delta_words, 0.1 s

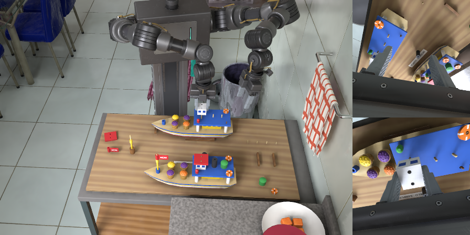R 105 1154 1246, 0 100 0, 100 0 -6, 39. L 275 1053 1182, -21 98 -6, 25 0 -97, 70. Base. Camera 1328, -1 70 72, 100 1 0

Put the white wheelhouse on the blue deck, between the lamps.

R left 1 down 17 close 39 B500500500
